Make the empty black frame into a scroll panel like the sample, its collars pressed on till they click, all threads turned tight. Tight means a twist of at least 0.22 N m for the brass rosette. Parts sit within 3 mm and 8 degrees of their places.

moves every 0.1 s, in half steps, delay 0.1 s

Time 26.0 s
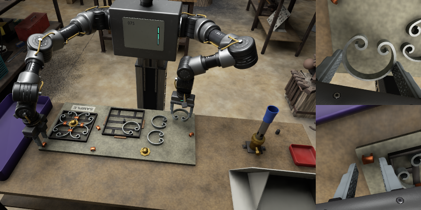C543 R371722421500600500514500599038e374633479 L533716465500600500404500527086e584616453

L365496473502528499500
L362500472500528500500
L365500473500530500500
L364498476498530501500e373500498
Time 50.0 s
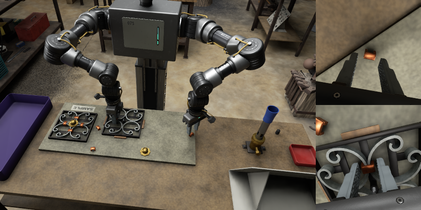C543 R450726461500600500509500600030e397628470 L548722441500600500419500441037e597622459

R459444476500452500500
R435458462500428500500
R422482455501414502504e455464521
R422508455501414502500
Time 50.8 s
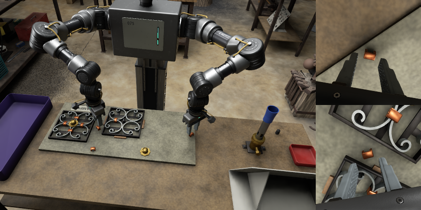C543 R430719449500600500437500578037e385618475 L548722441500600500419500441037e597622459

hold
hold
hold
R500512500500500500496
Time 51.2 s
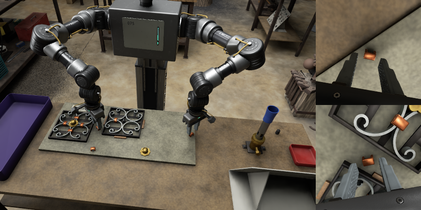C543 R429722448500600500434500575037e385621475 L548722441500600500419500441037e597622459

R500526500500500500494
R500534500
R500528500
R500516500
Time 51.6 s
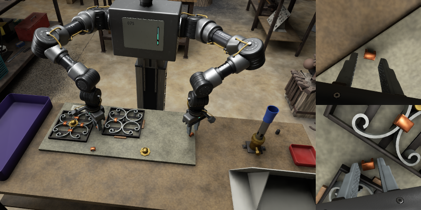C543 R429727448500600500434500575031e385624474 L548722441500600500419500441037e597622459

R500506500500500500478
hold
hold
hold
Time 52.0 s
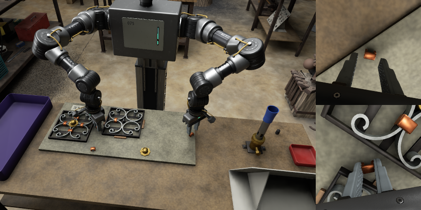C543 R429729448500600500434500575020e385625474 L548722441500600500419500441037e597622459

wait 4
R500496500
R500476500
R505450502500496500500
R529428503500480500500
R560422503500460500500e544436493
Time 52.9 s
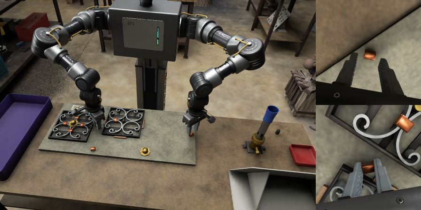C543 R430724448500600500434500575020e385622474 L548722441500600500419500441037e597622459

R596446502500434500500e580448481
R615476501500420500500
R611498501500422500500
R591502502500436500500
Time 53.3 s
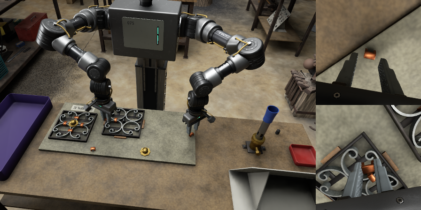C543 R445714449500600500411500545020e398613471 L548722441500600500419500441037e597622459

R562516502500456500500
R539532502500470500500
R519540502
R507538501
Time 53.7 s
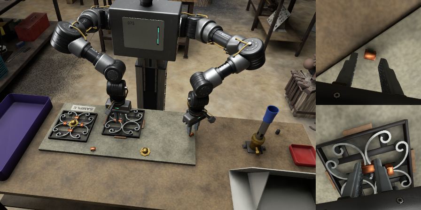C543 R459717449499600500401499512020e411615468 L548722441500600500419500441037e597622459

R502524499499500498500
hold
hold
hold
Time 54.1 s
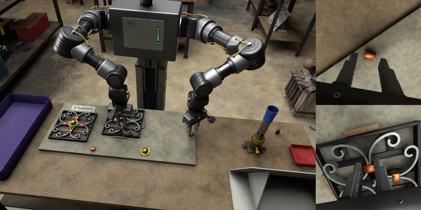C543 R460722448500600500400500510020e412619468 L548722441500600500419500441037e597622459

R498500501
R499502498
R498504496
R499508498
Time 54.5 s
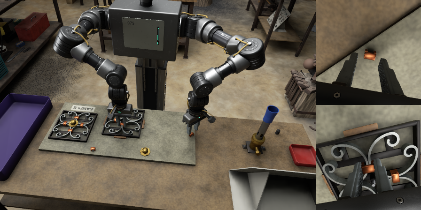C543 R460722449500600500400500510020e412619468 L548722441500600500419500441037e597622459

R500512500
R500516500
R499522498
R500526500
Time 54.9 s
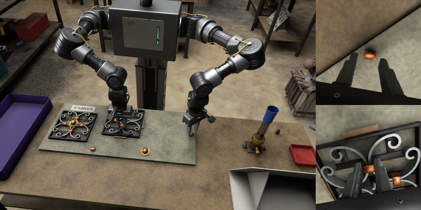C543 R460724448500600500400500510020e413620467 L548722441500600500419500441037e597622459

R500528500
R500526500
R500528500
R500522500
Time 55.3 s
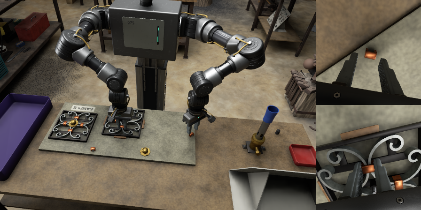C543 R460726448500600500400500510020e413623467 L548722441500600500419500441037e597622459

R500512500
R500506500e503494501
R500504500e504498500
Re504500500
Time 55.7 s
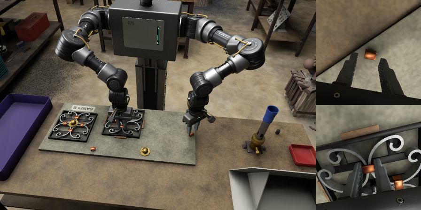C543 R460726448500600500400500510020e413622467 L548722441500600500419500441037e597622459

hold
hold
R500500500500500500500
hold
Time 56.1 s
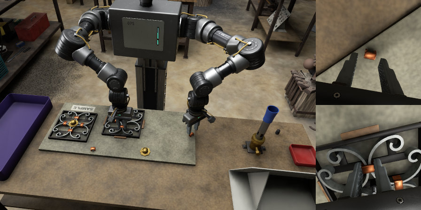C543 R460726448500600500400500510020e413621467 L548722441500600500419500441037e597622459

hold
hold
R500500500500500500510 L499514498500500500497
L499528498
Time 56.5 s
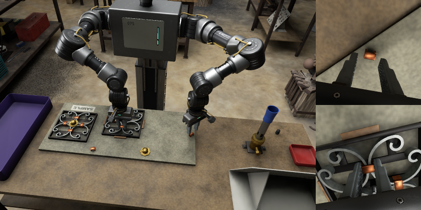C543 R460726448500600500400500510020e413621467 L548722441500600500419500441037e597622459

L499534498500498500500
R500498500 L499530498500498500497
R500480500 L499518498
R495460496500498500500 L500508500500500500478
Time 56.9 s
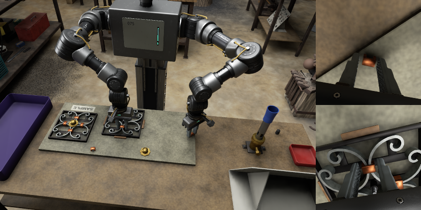C543 R460726448500600500400500510030e413621467 L548728440500600500420501440031e596626458

R475446473500494500500
R450448447500490500503
R428464422500486500500
R417486410502484499505 L497500499
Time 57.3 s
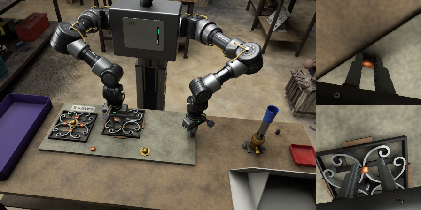C543 R456718443500600499400500506030e410615469 L548728440500600500420500440020e596627458

R412498404500482500500
R412502404500482500500e487524497 L499496498
R422510414498484501500e496544493 L500472500
R434522429498488501500e503550492 L495446503500498500500
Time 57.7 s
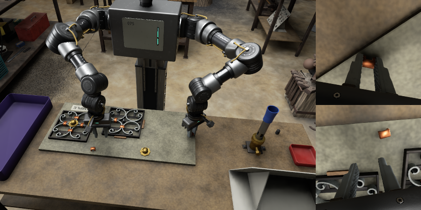C543 R437716423500600500400500493035e406616469 L548728440500600500420501440020e596627458

R460534458498492501500e510548493 L466426509500490500500
R481536481e506542495 L432426517500480500500
R495526496e501534497 L396448525500468500500
R497510499e500514500 L371478529500460500500
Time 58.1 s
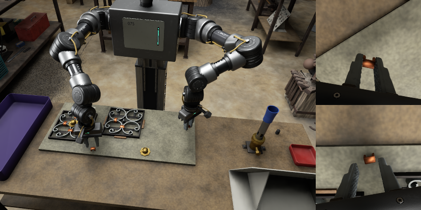C543 R430722416500600500401500488035e407625468 L540715442500600500425500433020e593619457

R498504501500500500500 L359498532502456499500
R500500500 L357500533500454500500e365504462
L360500534501454502500e368504472
L360500534499454503500e365504482
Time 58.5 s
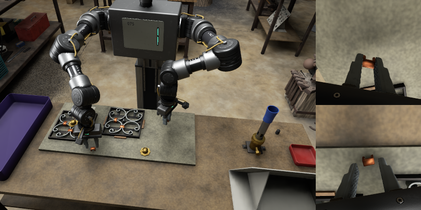C543 R430723415500600500401500488035e407627468 L513714448501600500448500414020e570618449

L362500533501456502500e363514492
L364500532500456500500e365516500
L380500529500462500500e385504508
L402502524500468500500e402488515
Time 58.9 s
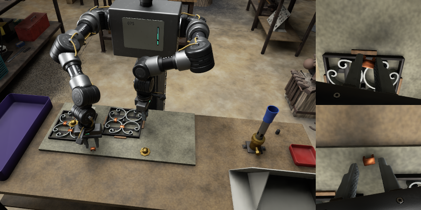C543 R430723416500600500401500488035e407627468 L486714455501600500476501403020e544620447

L430514516498478501500e426498514
L455528510498484501500e450516508
L478540505
L494538501
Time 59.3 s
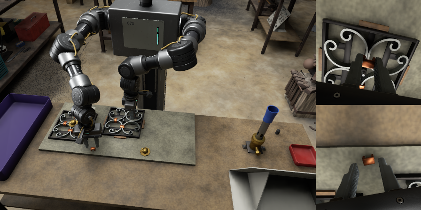C543 R430722416500600500401500488035e407627468 L473717458501600500490500400020e527620450

L500526500
hold
hold
hold
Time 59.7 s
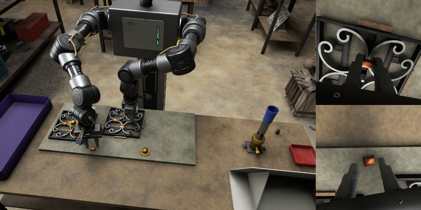C543 R430723416500600500401500488035e407627468 L473722458500600500491500400020e526624450

hold
L500502500
L500506500
L500512500
L500514500
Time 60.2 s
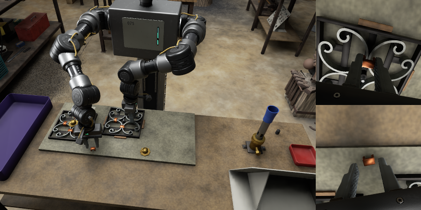C543 R430723416500600500401500488035e407627468 L473722458500600500491500400020e526625450

L501520502
L501524502
L503528501
L502526499
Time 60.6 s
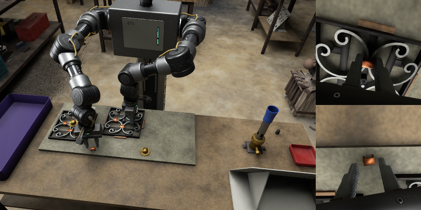C543 R430723416500600500401500488035e407627468 L473726458500600500490500400020e525628450

L503526501
hold
L503516501
L503506501
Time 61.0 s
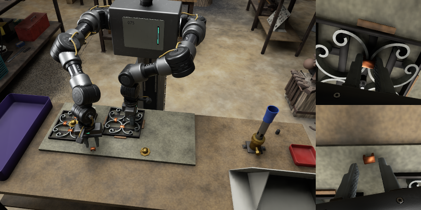C543 R430722416500600499401500488035e407627468 L473726458500600499491499400020e525628450

hold
L503504501
hold
hold
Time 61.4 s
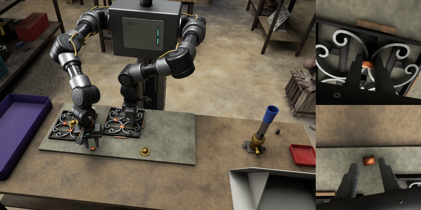C543 R430723416500600500401500488035e407627468 L473726458500600499490499400020e525628450

hold
L500500500500500500500
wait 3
R500512500 L500500500500500500510
R499526498500500500496
R499532498
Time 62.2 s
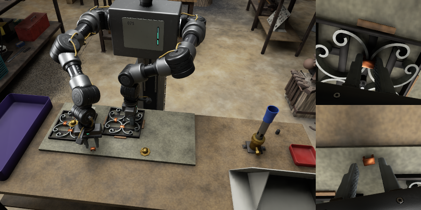C543 R430723416500600500401500488035e407627468 L473726458500600499490499400020e525628450

R500530500 L500496500
R500518500 L500478500502500499500
R501508502500498500478 L503456494502498499503
L517446464500484500500
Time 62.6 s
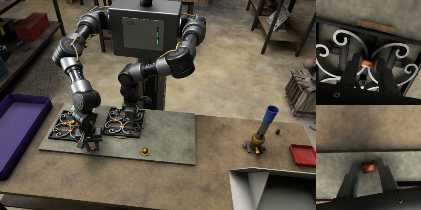C543 R430729415500600500401500488031e408631467 L473725458500600500490500400030e526627450

L533450429500466500504
L545470396500452500500
L551488381501446502504
L554500373500442500500e539506493
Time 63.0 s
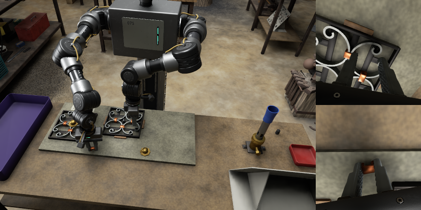C543 R430729416500600500401500488020e408631467 L477716447500600500509500400037e533622448

R500494500 L551502377500444500500e519504497
R498472501 L548508388500448500500e504516498
R501444506500502500500 L542516402500454500500e499522498
R517426529500504500500 L528528436497470499500e495528498
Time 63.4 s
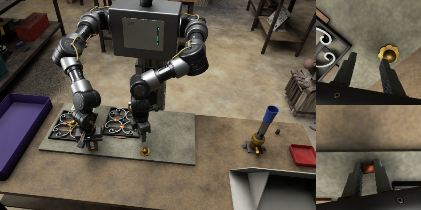C543 R430727415500600500401500488020e408630467 L487716422500600501545501411041e538623447

R537426562500508500500 L512532471497486499503
R554450596500510500500 L502522495
R565478617502512499500
R572496627502514499500e482492505
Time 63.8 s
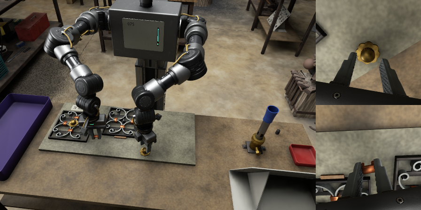C543 R436714425500600499400500492020e400619470 L491722414500600501557500418043e537628447

R573500629503514501500e500494500
R574502626503514501500e513500495
R573504624502514499500e532506492 L500502500
R564502611502512499500 L500500500
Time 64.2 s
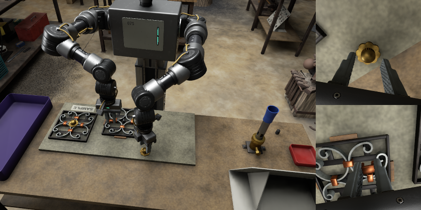C543 R450714449500600499400500501020e399618470 L491722414500600500557500418044e537628447

R552504592502510499500
R537516567502508499500
R526532545
R513540525
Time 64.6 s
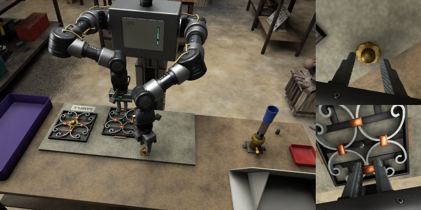C543 R461715467500600499400500508020e406620468 L491722414500600500557500418044e537628447

R505540509
R500526500
R500510500
hold
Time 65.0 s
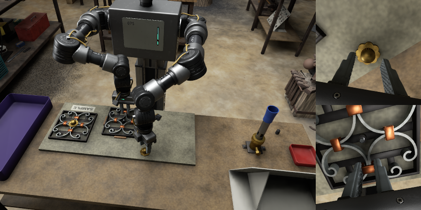C543 R462722470500600500400500509020e408626467 L491722414500600500557500418044e537628447

hold
hold
R501502497
R500506496
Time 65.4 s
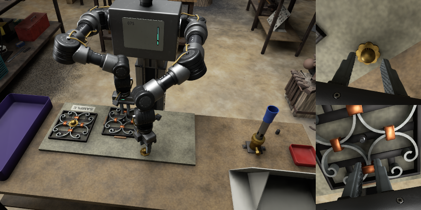C543 R462722470500600500400500509020e408626467 L491722414500600500557500418044e537628447

R501510497
R500514500
R500518500
R500524500
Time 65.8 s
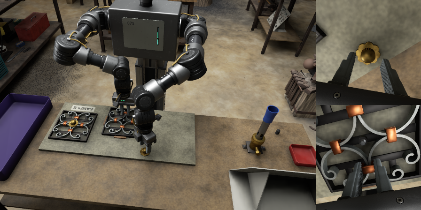C543 R463724470500600500400500509020e408628467 L491722414500600500557500418044e537628447

R500526500
R500526500
R499526498
hold
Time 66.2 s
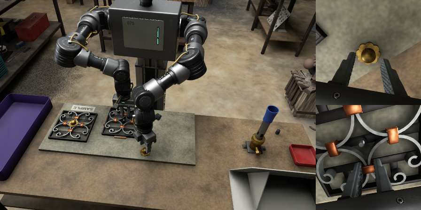C543 R462726470500600500400500509020e409630467 L491721414500600500557500418044e537628447

R499516498
R500506500
R500504500
hold
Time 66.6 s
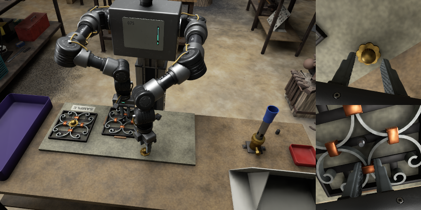C543 R462727470500600500400500509020e408630467 L491722414500600500557500418044e537629447

hold
hold
hold
R500500500
hold
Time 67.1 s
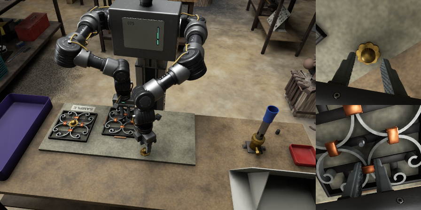C543 R462727470500600500400500509020e408630467 L491722414500600500557500418044e537628447

hold
hold
R500500500500500500510 L500514500500500500496
L500526500500500500494
L500534500
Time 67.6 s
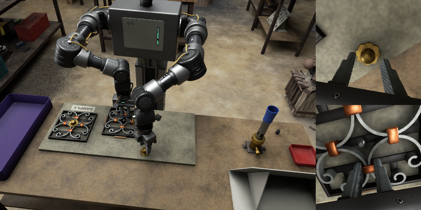C543 R462727470500600500400500509021e408630467 L491723414500600500557500418044e536629447

R500496500 L501528502
R500474500 L499518503
R492448502500502500504 L498506501500500500478
R453440513
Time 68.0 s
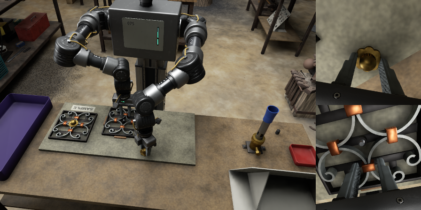C543 R462724470500600500400500509034e408629467 L491728414500600500557500418031e536633447

R407448525501500502505
R372468535
R358482540500500500505e364478550
R356492539e355486564
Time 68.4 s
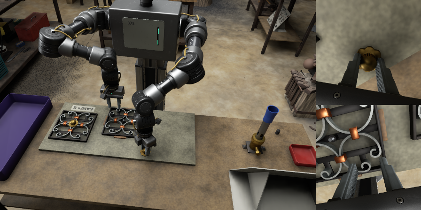C543 R448715474500600500400500509039e393621471 L491728414500600500557500418027e535633447

R358492540500500500504e360490577 L501496502
R365492539 L503474501
R374492536 L497450504
R402494528 L482428525500494500500
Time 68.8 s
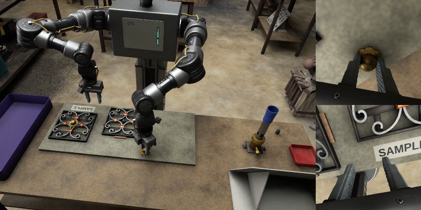C543 R417713482500600499400500509048e366619486 L491725414500600500557500418027e536632447

R436496520 L464428557500488500500
R469500509 L447448584500480500500e489454506
R490500503501500502503 L434478604500476500500e472468508
R500500500 L428496614502474499500e457486509
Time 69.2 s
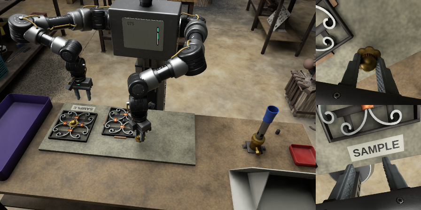C543 R406713486500600499400500509048e352620499 L483714426500600499565500424027e537624448

L424500614503474501500e451500510
L428500609503476501500e442494514
L433500602500478500500e435496518
L445502585500480500500e441502517
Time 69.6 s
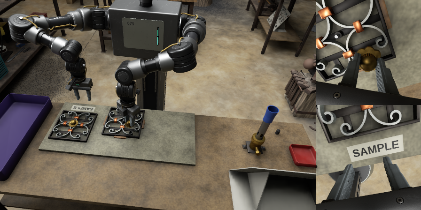C543 R406713486500600500400500509051e352620498 L469714447500600500577500436027e527622450

L456506568500484500500e457508513
L476518540501490502500e472518508
L488528520e484522504
L497522506
